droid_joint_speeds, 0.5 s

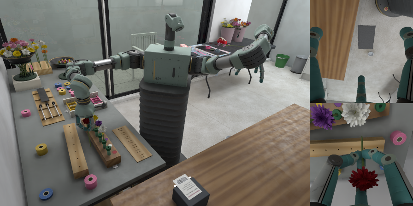R joints 89 49 -81 90 130 -120 77, 536 -312 216, 0 0 -100, 100 10 0, 0, tips 0 -5 146, 8 4 146, -8 4 146. L joints 119 29 46 124 12 120 64, 48 503 406, 0 0 -100, 0 -100 0, 142, tips 0 82 147, 71 -41 147, -71 -41 147. Torso joints 397. Base. Camera 1271 154 858, -85 -15 -51, -20 98 4

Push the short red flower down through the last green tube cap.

[0.21, -0.27, -0.15, 0.06, 0.14, 0.04, 0.59, 1.00, 0.000, 0.000, 0.000, 0.000, 0.000, 0.000, 0.000, 0.000, 0.000, 0.01, 0.00, -0.01, 0.00, -0.01, 0.00, 0.00, 0.00, 0.000, 0.000, 0.000, 0.000, 0.000, 0.000, 0.000, 0.000, 0.000, -0.002, 0.000, 0.000, 0.000]
